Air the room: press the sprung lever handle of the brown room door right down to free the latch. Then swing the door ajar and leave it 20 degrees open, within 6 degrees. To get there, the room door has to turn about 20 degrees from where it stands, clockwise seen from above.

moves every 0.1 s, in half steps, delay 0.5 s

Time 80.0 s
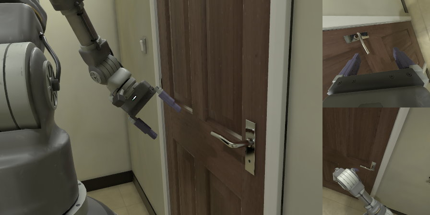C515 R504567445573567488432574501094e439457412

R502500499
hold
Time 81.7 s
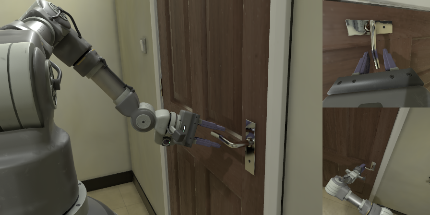C515 R542580448594534506468592479039e433496431

hold
hold
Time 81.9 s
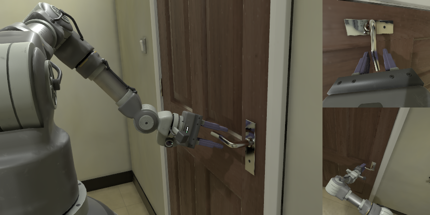C515 R542580448594534507468592478039e434496431

hold
R502506499497500499500
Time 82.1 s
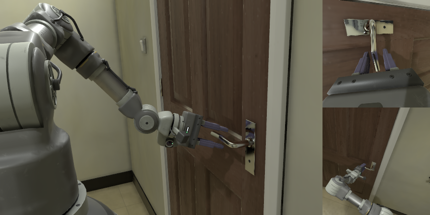C515 R543580448594534507468592478038e434496431

R502514496485500495500
R504526495470500490500
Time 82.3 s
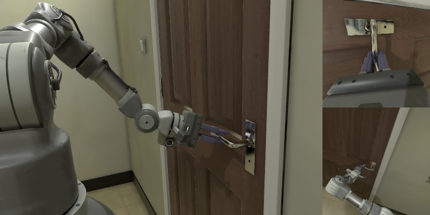C515 R542580448594534507468592479015e434496431

R505534492456500485500
R505540490447500483500
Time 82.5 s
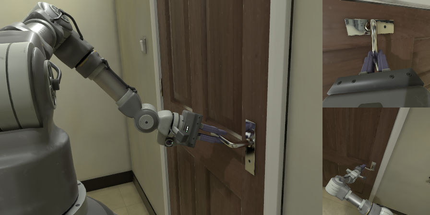C515 R542580448594534507468592479015e433496431

R508540486445500483500
R508542483445500483500
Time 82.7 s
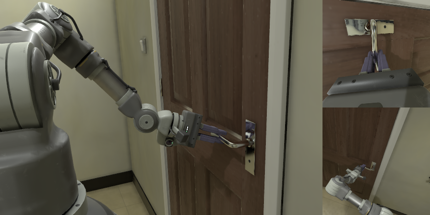C515 R542580448594534507468592479015e434496431

R509540480443500484500
R510540478443500484500
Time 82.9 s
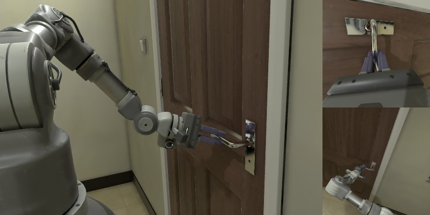C515 R542581448595532504471591472015e434497431

R512538474443498484500
R513536471443498484500
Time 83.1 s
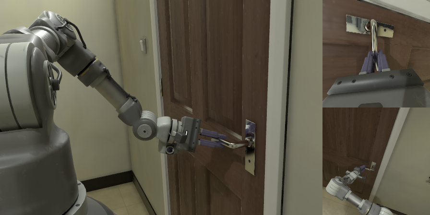C515 R543584447597526499476587458015e435503432

R513534471444498485500
R510530470449500487500
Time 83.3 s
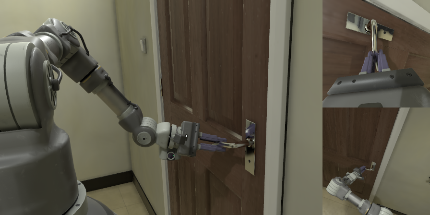C515 R543587446598521495480582446015e437507433

R500522474461502491500
R488520472472504496500
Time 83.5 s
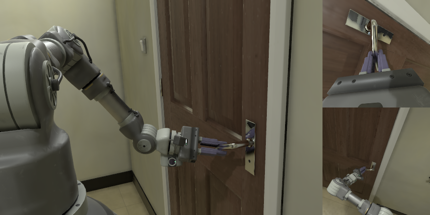C515 R543589445599516493483575436015e438512434

R461522468478510499500
R437522463486514504500
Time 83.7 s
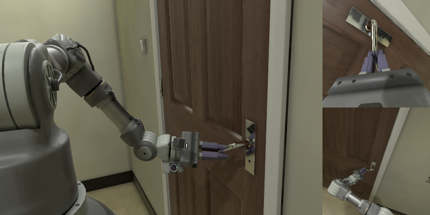C515 R544591443599510491487566426015e439517434

R420516465498518508500
R412510472513518513500
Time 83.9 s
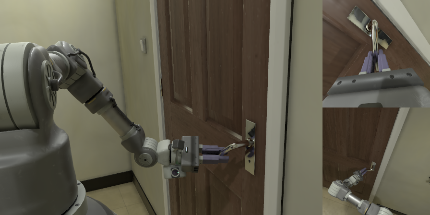C515 R544591443600505492490561421017e439520434

R411504482527518516500
R413496488536516516500
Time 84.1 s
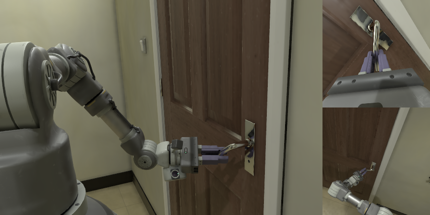C515 R542591442600503490491558419018e438520434

R411486496539514514500
R410482499542514511500
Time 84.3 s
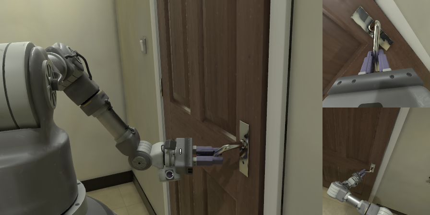C515 R536591441599503487487558420018e435518433

R410480499544514510500
R411478501546514509500
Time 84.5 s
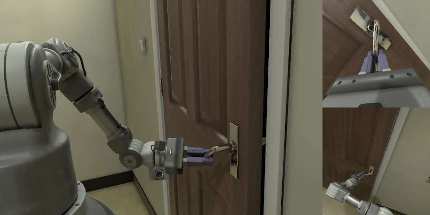C515 R530592439598508482481563425016e433514433

R411476501546514509500
R412476503547514508500
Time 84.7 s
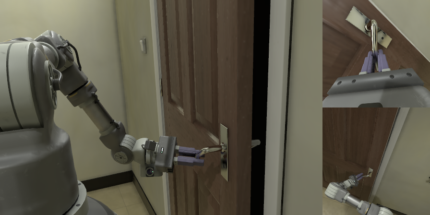C515 R523590439597513479476570433015e430509432

R411476501546514507500
R414474502548512505500
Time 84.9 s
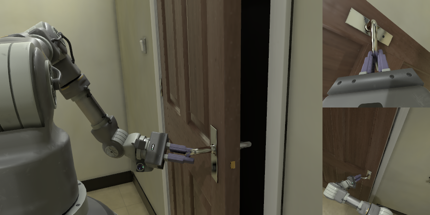C515 R516589440596517477472577443015e427504431

R416478501543512504500
R420482500534512502500
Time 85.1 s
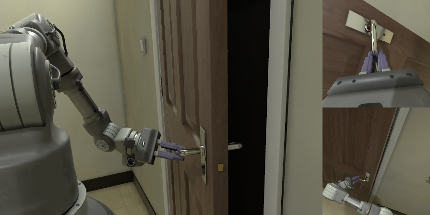C515 R510586441594522476469583454015e424499429

R433488499524510501500
R450494498517506501531
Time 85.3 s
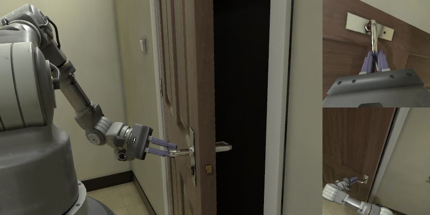C515 R503584441593526475466587465015e421494427

R469498496
hold
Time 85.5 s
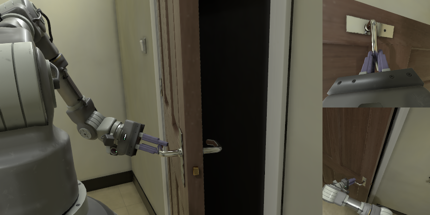C515 R497582442592530475464591478015e418490425

R494504494
R497504495501498502500
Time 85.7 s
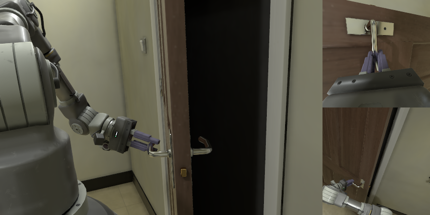C515 R491581442591532474463592486015e416487423

hold
R495496503501500502530
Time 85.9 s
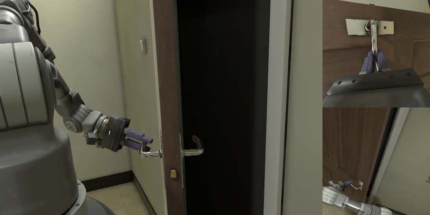C515 R488580442590533473463592490015e415486422

R470488509
R438476517500500500526
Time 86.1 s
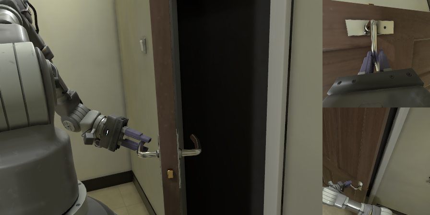C515 R487580442590534474463592490041e414486422

R405464528
R383456532
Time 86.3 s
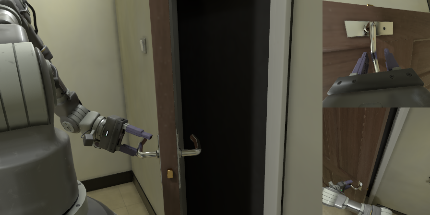C515 R487580441590534474463592490046e414486422

R383456532
R397460528
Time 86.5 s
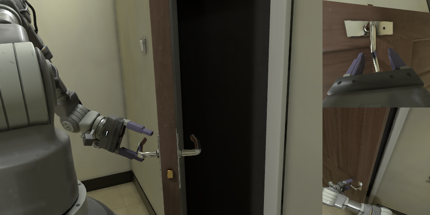C515 R486580442590534474462592490076e414486421

R427472519
hold
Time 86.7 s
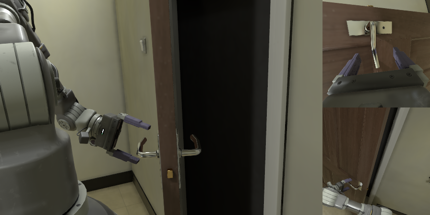C515 R480578444590534474462592490094e412484420

hold
hold
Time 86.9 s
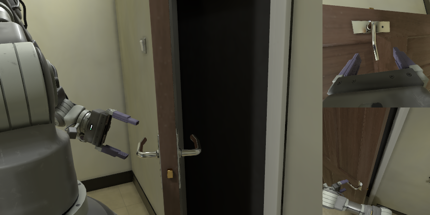C515 R471574446590534474462592490094e409482418

hold
hold
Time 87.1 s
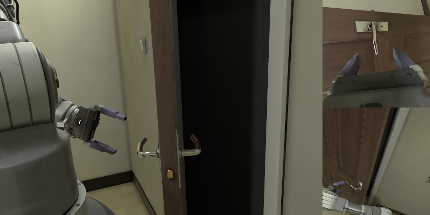C515 R464572448590534474462592490094e407481416

hold
hold
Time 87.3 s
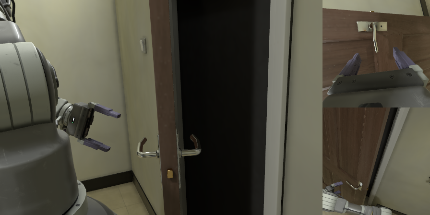C515 R462571449590534474462592490094e407481416

hold
hold
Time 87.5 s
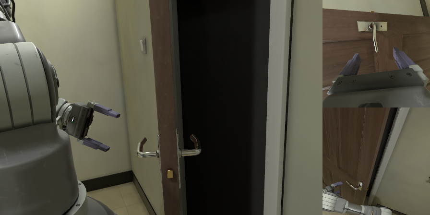C515 R462571449590534474462592490094e407481416

hold
hold
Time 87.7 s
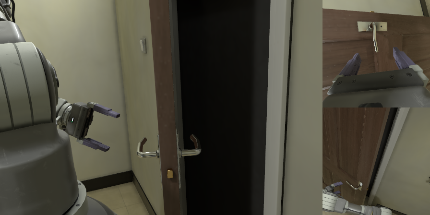C515 R462571449590534474462592490094e407481416

hold
hold
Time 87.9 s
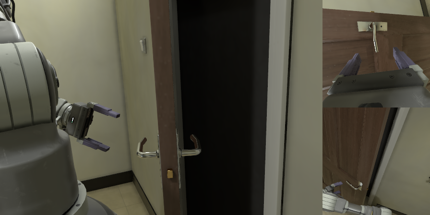C515 R462571449590534474462592490094e407481416

hold
hold
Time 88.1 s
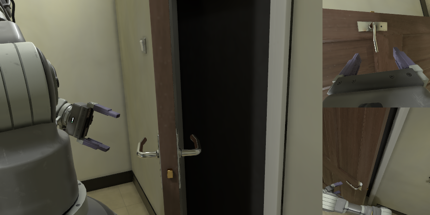C515 R462571449590534474462592490094e407481416

done
